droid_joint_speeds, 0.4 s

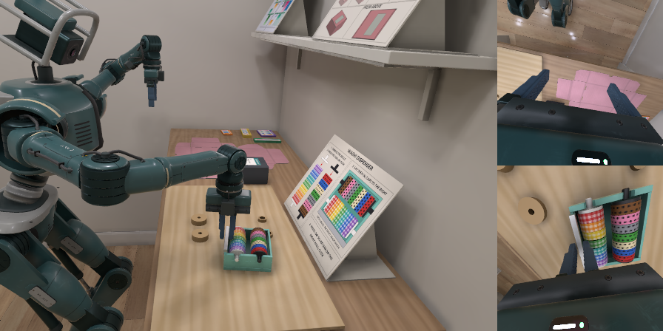R joints 89 49 -92 85 -91 87 -45, 522 -291 74, 0 0 -100, 99 -15 0, 13. L joints 138 78 -99 123 -59 115 -129, 288 331 293, 0 0 -100, 0 100 0, 110. Torso joints 329. Base. Camera 414 -1104 581, 17 92 -36, 99 -16 7

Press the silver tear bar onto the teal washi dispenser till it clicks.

[0.01, 0.00, 0.00, 0.00, 0.00, 0.01, 0.00, 0.89, 0.00, 0.00, 0.00, 0.00, 0.00, 0.00, 0.00, 0.00, 0.000, 0.000, 0.000, 0.000]
